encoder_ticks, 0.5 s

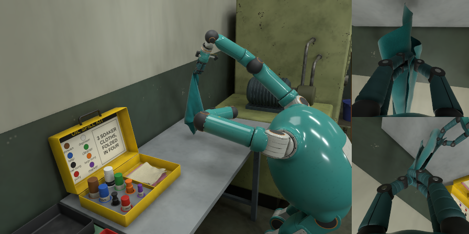R joints 158 35 -83 40 89 -106 -96, 619 -93 1292, 49 -18 -85, -53 72 -45, 0, tips 0 -3 145, 12 2 146, -12 3 147. L joints 124 36 -86 111 25 -89 12, 602 -69 1019, 94 -13 -31, 14 99 0, 0, tips 0 5 145, 12 -2 147, -12 -3 146. Torso joints 384. Base. Camera -148 1312 1643, 52 -77 -37, -84 -53 -6
3846,2447,1102,2503,3064,837,953,0,0,-3,145,12,2,146,-12,3,147,3456,2459,1075,3310,2334,1038,2180,0,0,5,145,12,-2,147,-12,-3,146,384,0,0,2048

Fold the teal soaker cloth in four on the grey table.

3842,2445,1101,2496,3061,843,935,0,0,28,123,12,-22,132,-12,-23,131,3460,2454,1086,3309,2360,1029,2175,0,0,-25,123,12,23,131,-12,21,132,384,0,0,2048
